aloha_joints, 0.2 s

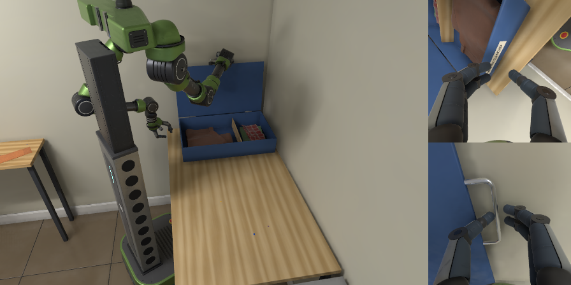R joints -33 43 67 24 -70 -32, 689 317 1282, 42 91 -7, 3 7 100, 15, tips 0 -18 146, 12 15 147, -12 15 147. L joints -3 -49 128 0 -82 3, 231 219 940, 60 0 -80, -80 1 -60, 30, tips 0 24 145, 12 -23 146, -12 -23 147. Torso joints 797. Base. Camera -366 -1204 1963, 45 68 -59, 83 -56 -1
[-0.056, -0.852, 2.231, -0.003, -1.430, 0.050, 0.24, 0.000, 0.024, 0.145, 0.012, -0.023, 0.146, -0.012, -0.023, 0.147, -0.580, 0.746, 1.170, 0.417, -1.228, -0.555, 0.12, 0.000, -0.018, 0.146, 0.012, 0.015, 0.147, -0.012, 0.015, 0.147, 0.797, 0.000, 0.000, 0.000]

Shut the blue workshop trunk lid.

[-0.059, -0.852, 2.231, -0.003, -1.429, 0.053, 0.24, 0.000, 0.024, 0.145, 0.012, -0.023, 0.146, -0.012, -0.023, 0.147, -0.580, 0.745, 1.173, 0.416, -1.229, -0.555, 0.08, 0.000, -0.017, 0.146, 0.012, 0.009, 0.147, -0.012, 0.011, 0.147, 0.797, 0.000, 0.000, 0.000]
